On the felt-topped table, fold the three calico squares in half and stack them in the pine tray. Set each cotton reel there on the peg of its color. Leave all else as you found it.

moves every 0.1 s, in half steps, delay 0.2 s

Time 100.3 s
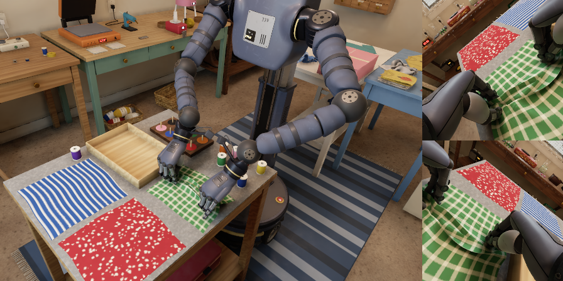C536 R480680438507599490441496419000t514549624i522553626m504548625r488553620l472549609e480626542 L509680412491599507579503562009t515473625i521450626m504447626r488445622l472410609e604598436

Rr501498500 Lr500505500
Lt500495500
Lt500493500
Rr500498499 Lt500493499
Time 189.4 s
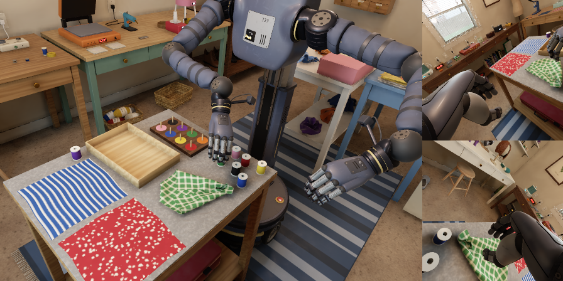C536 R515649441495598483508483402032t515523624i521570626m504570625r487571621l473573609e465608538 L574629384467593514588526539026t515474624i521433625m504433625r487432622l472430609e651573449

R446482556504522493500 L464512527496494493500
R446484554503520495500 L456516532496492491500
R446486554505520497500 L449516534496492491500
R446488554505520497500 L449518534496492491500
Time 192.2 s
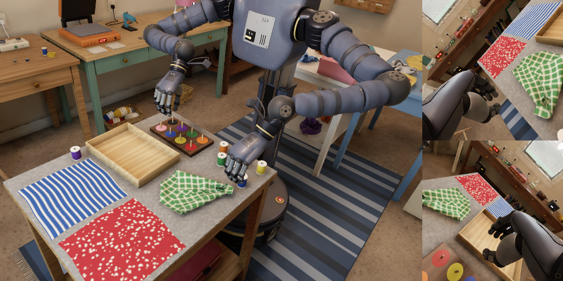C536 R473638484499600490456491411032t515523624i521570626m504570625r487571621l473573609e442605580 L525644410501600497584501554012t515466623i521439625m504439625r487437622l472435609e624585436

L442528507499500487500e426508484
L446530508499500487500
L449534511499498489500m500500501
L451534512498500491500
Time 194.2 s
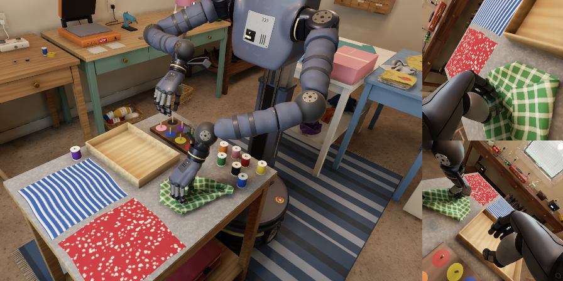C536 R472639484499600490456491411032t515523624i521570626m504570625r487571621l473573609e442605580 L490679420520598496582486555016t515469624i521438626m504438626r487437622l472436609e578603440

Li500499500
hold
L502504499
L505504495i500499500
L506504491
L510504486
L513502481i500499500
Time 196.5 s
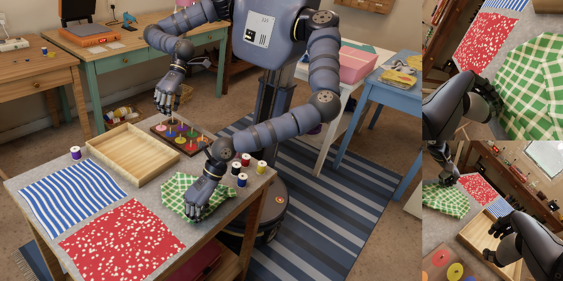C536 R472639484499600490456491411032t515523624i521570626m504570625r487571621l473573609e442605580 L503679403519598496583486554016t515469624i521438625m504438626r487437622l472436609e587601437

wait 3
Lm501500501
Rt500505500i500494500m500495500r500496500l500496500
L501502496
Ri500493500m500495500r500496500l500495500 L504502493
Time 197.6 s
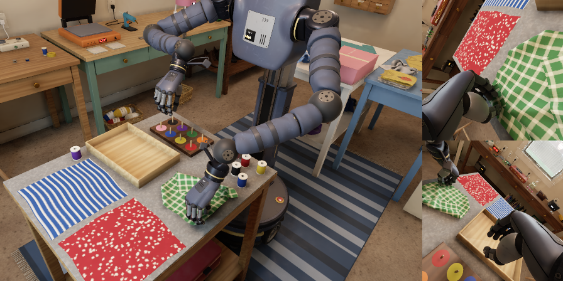C536 R472639484499600490456491411020t515529624i521563626m504564625r487566621l473567609e442605580 L505679401519598496583486554016t515469624i521438625m504438626r487437622l472436609e587601437

R501504490502496501500t500501500i500501500 L513502483
R501506482504490501500 L515502481
R501508473504486501500 L519498482
R503512466506482502500 L519490482i500499500
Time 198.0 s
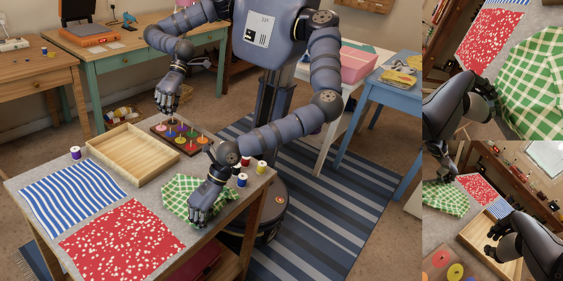C536 R473639483499600491457491410015t515532625i521561625m504562625r487563621l473565609e442605579 L507679398519598496583486554016t515469624i521438625m504438626r487437622l472436609e588600437

R505516458508476502500 L519482484
R507518452508474502500 L519476484
R508520448508472502500 L519474482
R508520446510470503500 L517470484i500501500
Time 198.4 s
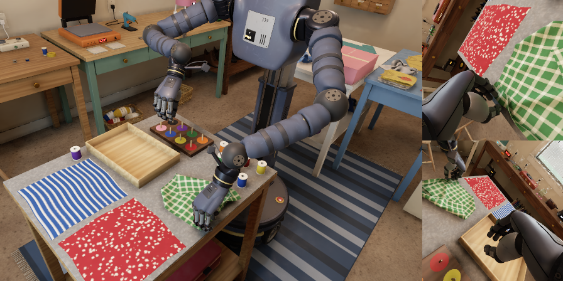C536 R473641476499600495470495405016t515532625i521562626m504562625r487563621l473565609e443603573 L511677394519598496583486554016t515469624i521438625m504438626r487437622l472436609e591599436

R508522446509470505500 L517464484
R512524447507472504500 L517462484
R514524450507472504500e517484445 L520462487
R514524450507474506500e521482444 L523462492e531470492
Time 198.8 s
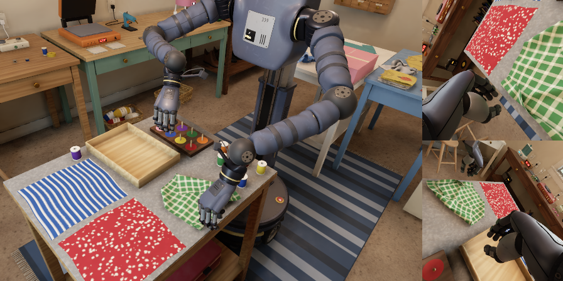C536 R475646463497600503494503400016t515532625i521562626m504562625r487563621l473565609e447601559 L515669390519598496583486554016t515469624i521438625m504438626r487437622l472436609e597594434

R514526450507474506500 L527462499501502504500e539468492
R517526453507474506500 L531464506502504509500
R519528453507476506500 L538466514501506511500
R519528453507476506500 L540466521503508513500
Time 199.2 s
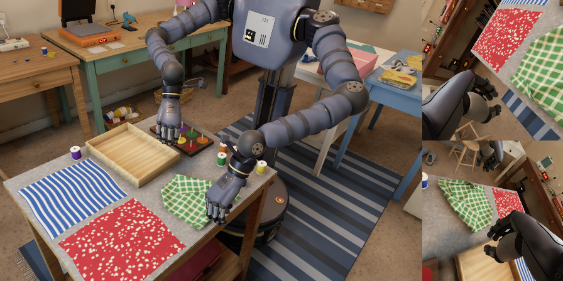C536 R477651452492599508513509401016t515532625i521562626m504562625r487563621l473565609e452599546 L520660389517598496584488553016t515469624i521438625m504438626r487437622l472436609e605589433

R520532456507478506500 L540468527504510516500
R520532458504478507500 L541470532504510518500
R521532460504480507500 L539472533504510518500
R520528464504482507500 L537476533502508515500
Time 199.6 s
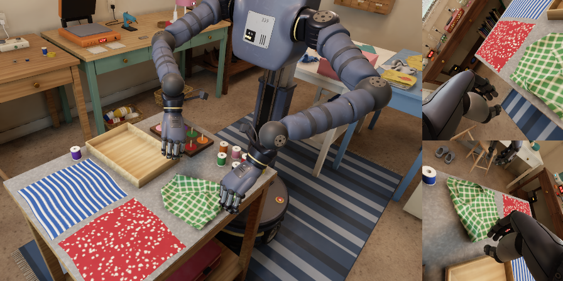C536 R481656444487599511528515405016t515532625i521562626m504562625r487563621l473565609e460599537 L527654393508600497587494549016t515469624i521438625m504438626r487437622l472436609e617587434

R517526469503486505500 L531482529502508515500
R513522476503488505500 L525486523503508513500
R510516484501492504500 L520492520504506509500
R507510489499494502500 L513494514
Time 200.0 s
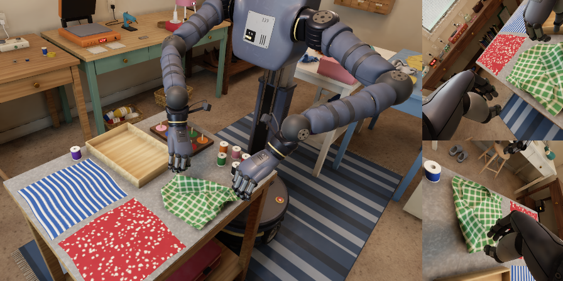C536 R485662436481597513540519410016t515532625i521562626m504562625r487563621l473565609e471599528 L535648399496600498590505543016t515469624i521438625m504438626r487437622l472436609e631583438

R502508494 L506498508501502502500
hold
R500502500
hold
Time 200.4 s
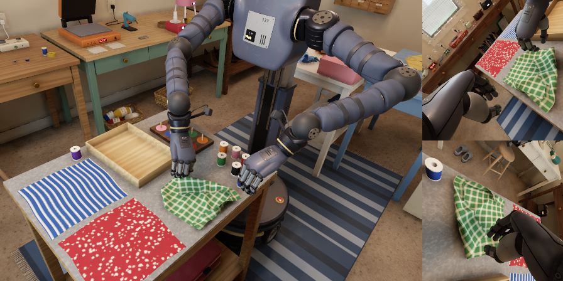C536 R486664433479597512544521412016t515532625i521562626m504562625r487563621l473565609e475599525 L538646403491600500591509540016t515469624i521438625m504438626r487437622l472436609e636581440

R500504500
R498510499
R499520498
R499530496
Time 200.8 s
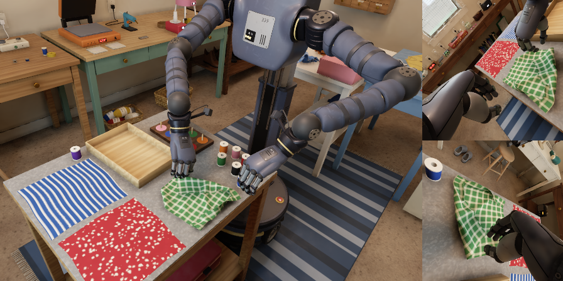C536 R486664433479597512544521412016t515532625i521562626m504562625r487563621l473565609e476599525 L538646403491600500591509540016t515469624i521438625m504438626r487437622l472436609e636581440

R499534496
R500536494499500502500
R500536494
R497536495
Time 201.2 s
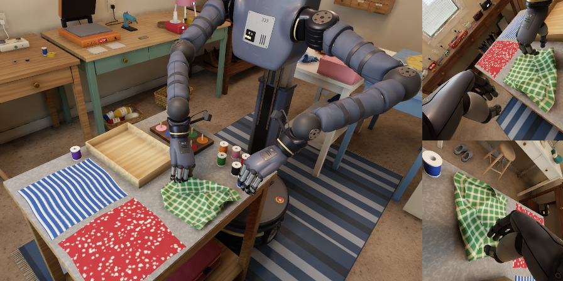C536 R486670433479597512544521412016t515532625i521562626m504562625r487563621l473565609e479601524 L538646403491600500591509540016t515469624i521438625m504438626r487437622l472436609e636581440

R497532495
R499526496500500500500
R499520496
L500502500
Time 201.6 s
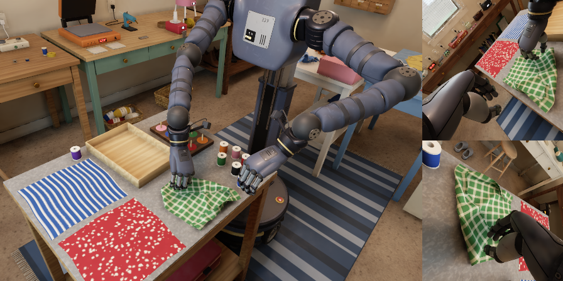C536 R486677432478597512543521412016t515532625i521562626m504562625r487563621l473565609e485603521 L538646403491600500591509540016t515469624i521438625m504438626r487437622l472436609e636581440

hold
hold
R498502499
hold
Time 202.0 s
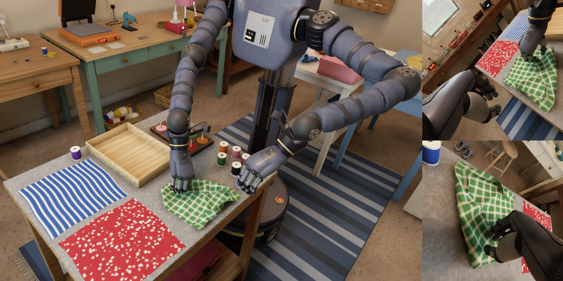C536 R486679431478597513543521412016t515532625i521562626m504562625r487563621l473565609e489603520 L538646402491600500591509540016t515469624i521438625m504438626r487437622l472436609e636581440

hold
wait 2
R501504498
hold
hold
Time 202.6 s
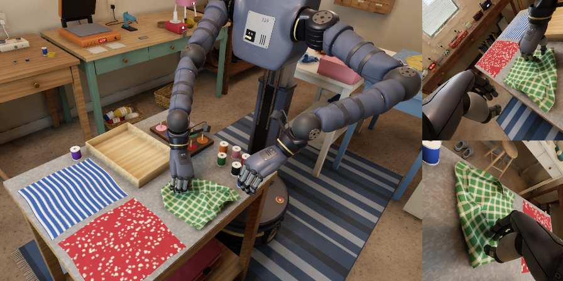C536 R486679431478597512543521412016t515532625i521562626m504562625r487563621l473565609e488603520 L538646402491600500591509540016t515469624i521438625m504438626r487437622l472436609e636581440

R499502498
hold
hold
R500502500
R501502504
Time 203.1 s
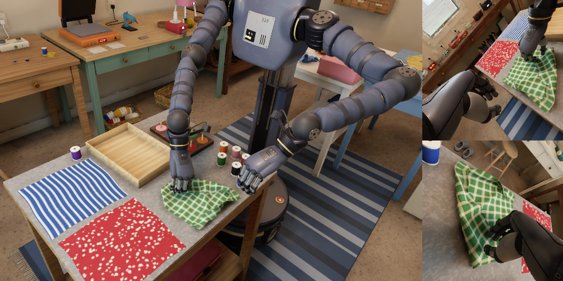C536 R486679431478597512543521412016t515532625i521562626m504562625r487563621l473565609e489603520 L538646402491600500591509540016t515469624i521438625m504438626r487437622l472436609e636581440

R501504511
R502504515
R503502519
R504502524e454500523
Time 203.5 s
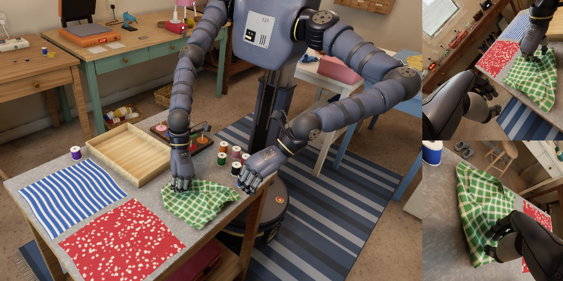C536 R486679432478597512543521412016t515532625i521562626m504562625r487563621l473565609e486604521 L538646402491600500591509540016t515469624i521438625m504438626r487437622l472436609e636581440

R505504528e454500525
R507502529
R507502529
R505502528
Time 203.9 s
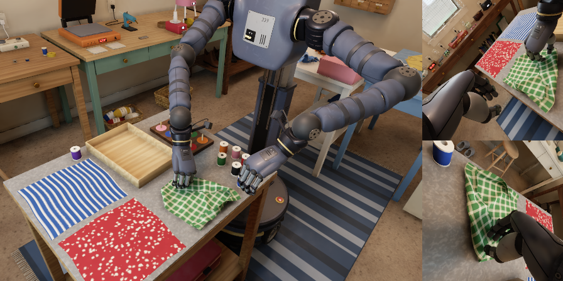C536 R487679438478597512543521412016t515532625i521562626m504562625r487563621l473565609e475606528 L538646402491600500591509540016t515469624i521438625m504438626r487437622l472436609e636581440

R505502528
R507502529
R507502529
R507504529
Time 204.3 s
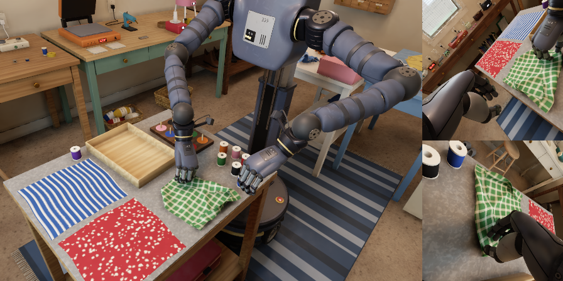C536 R488679443478597512543521412016t515532625i521562626m504562625r487563621l473565609e471607532 L538646402491600500591509540016t515469624i521438625m504438626r487437622l472436609e636581440

R507502529
R507504529
R505502528
R505502528
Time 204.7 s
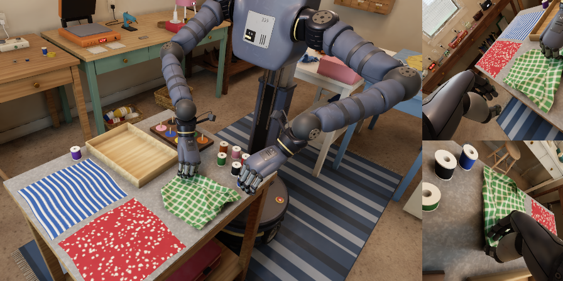C536 R490679450478597512543521412016t515532625i521562626m504562625r487563621l473565609e465609539 L538646402491600500591509540016t515469624i521438625m504438626r487437622l472436609e636581440

R507502529
R507502529
R507502529
R505502528
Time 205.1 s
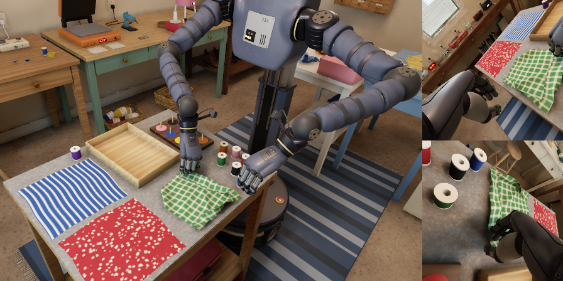C536 R491679456478597512543521412016t515532625i521562626m504562625r487563621l473565609e462609542 L538646402491600500591509540016t515469624i521438625m504438626r487437622l472436609e636581440

R506488533
R507466535
R507448529e469470514
R505440518
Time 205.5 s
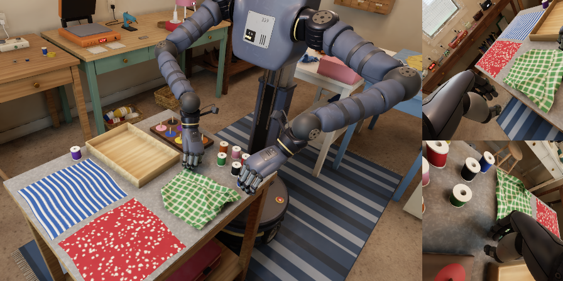C536 R493678462478597512543521412016t515532625i521562626m504562625r487563621l473565609e459610547 L538646402491600500591509540016t515469624i521438625m504438626r487437622l472436609e636581440

R503440511
R500446508
R498454508500502500500
R498462508499506498500
